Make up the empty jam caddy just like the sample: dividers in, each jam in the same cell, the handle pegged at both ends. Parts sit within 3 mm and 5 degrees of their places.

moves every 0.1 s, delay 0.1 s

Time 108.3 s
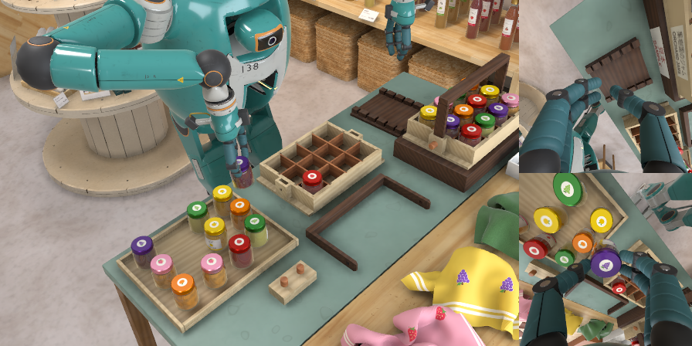C541 R472688483510599504506495600038t500472645i512527646m488527646e391618474 L573685578500600500520500402012t500515646i512486647m488486646e588617651

R544501527500500496500e544510485
R541502525500500496500
R536504522
R528504517500500498500
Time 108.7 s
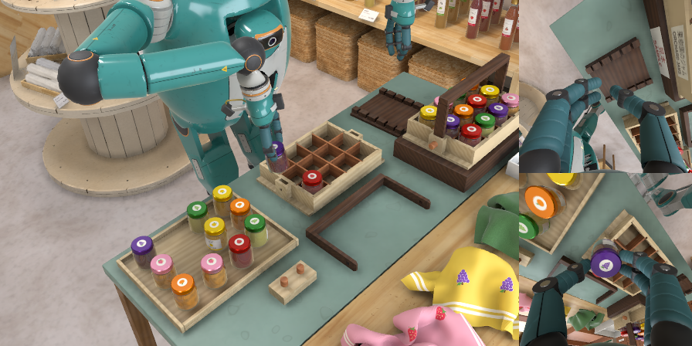C541 R490688494515599504505495600038t500472645i512527646m488527646e409623468 L573685578500600500520500402012t500515646i512486647m488486646e588617651

R519504512500500498500
R511502507
R504501503
hold
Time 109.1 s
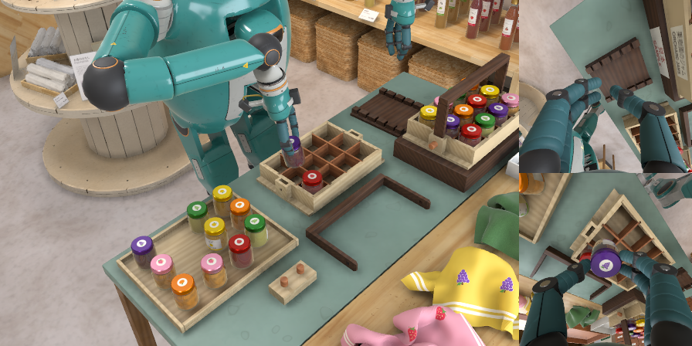C541 R498690499517598504506495600038t500472645i512527646m488527646e420626466 L573685578500600500520500402012t500515646i512486647m488486646e588617651

hold
hold
R499504500500500499500
R498510500499500498500
R498514500
